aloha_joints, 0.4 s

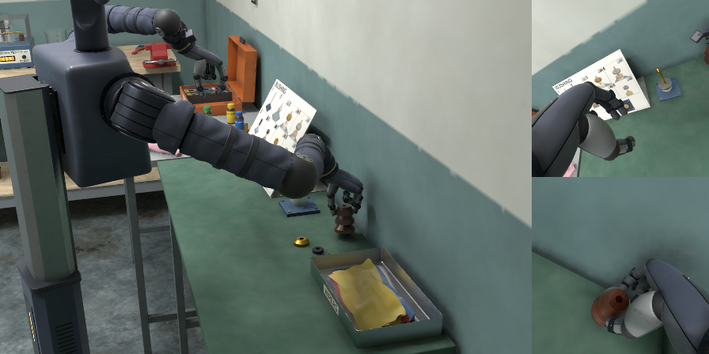R joints 60 28 -79 82 29 -71 84, 637 -138 77, 2 8 -100, 93 -36 -1, 28, tips 15 18 124, 16 76 126, 7 45 63, -10 42 57, -22 41 51. L joints 117 64 -98 139 75 -80 77, 423 198 363, 0 -5 -100, -100 0 0, 33, tips 16 -22 125, 24 -71 126, 6 -71 126, -10 -40 66, -22 -39 59. Torso joints 817. Base. Camera -378 -1454 843, 47 80 -37, 86 -51 -2
[2.044, 1.124, -1.707, 2.418, 1.314, -1.402, 1.348, 0.35, 0.016, -0.022, 0.125, 0.024, -0.071, 0.126, 0.006, -0.071, 0.126, -0.010, -0.040, 0.066, -0.022, -0.039, 0.059, 1.046, 0.495, -1.380, 1.436, 0.500, -1.236, 1.470, 0.29, 0.015, 0.018, 0.124, 0.016, 0.076, 0.126, 0.007, 0.045, 0.063, -0.010, 0.042, 0.057, -0.022, 0.041, 0.051, 0.817, 0.000, 0.000, 0.000]

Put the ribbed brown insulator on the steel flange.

[2.044, 1.124, -1.707, 2.421, 1.312, -1.402, 1.350, 0.35, 0.015, -0.022, 0.125, 0.024, -0.071, 0.126, 0.006, -0.071, 0.126, -0.010, -0.040, 0.066, -0.021, -0.039, 0.059, 1.084, 0.418, -1.405, 1.383, 0.490, -1.393, 1.544, 0.13, 0.017, 0.039, 0.120, 0.018, 0.056, 0.121, 0.007, 0.045, 0.063, -0.010, 0.042, 0.056, -0.021, 0.041, 0.050, 0.818, 0.000, 0.000, 0.000]
